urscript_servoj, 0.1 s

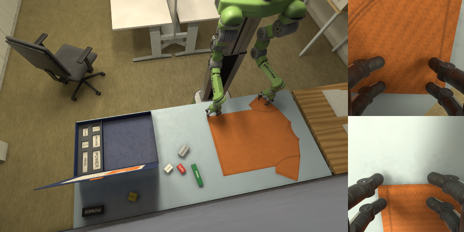R joints 9 -27 32 90 141 117 42, 358 -242 36, 0 0 -100, 0 100 0, 54, tips 18 -35 147, 18 35 147, -18 35 147, -18 -34 147. L joints 11 -37 34 95 37 -112 58, 307 240 31, 0 0 -100, -84 -53 0, 54, tips 18 35 146, 18 -35 146, -18 -35 146, -18 35 146. Torso joints 786. Base. Camera 969 -717 1459, -41 10 -91, 18 98 2
servoj([0.1605, -0.4702, 0.5569, 1.5688, 2.4608, 2.0386, 0.7279]) # right
rq_move(146) # right
set_thumb([0.018, -0.035, 0.147]) # right
set_index([0.018, 0.035, 0.147]) # right
set_middle([-0.018, 0.035, 0.147]) # right
set_ring([-0.018, -0.034, 0.147]) # right
servoj([0.1878, -0.6544, 0.5989, 1.6594, 0.6424, -1.9613, 1.0181]) # left
rq_move(147) # left
set_thumb([0.018, 0.035, 0.146]) # left
set_index([0.018, -0.035, 0.146]) # left
set_middle([-0.018, -0.035, 0.146]) # left
set_ring([-0.018, 0.035, 0.146]) # left
set_torso([0.786])
set_base([0.000, 0.000, 0.0000])

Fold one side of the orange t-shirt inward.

servoj([0.1661, -0.4610, 0.5358, 1.5576, 2.4791, 2.0016, 0.7417]) # right
rq_move(145) # right
set_ring([-0.018, -0.035, 0.147]) # right
servoj([0.1856, -0.6503, 0.5919, 1.6530, 0.6360, -1.9495, 1.0109]) # left
rq_move(146) # left
set_index([0.018, -0.035, 0.147]) # left
set_middle([-0.018, -0.035, 0.147]) # left
set_ring([-0.018, 0.034, 0.147]) # left
set_base([0.000, 0.000, -0.0001])
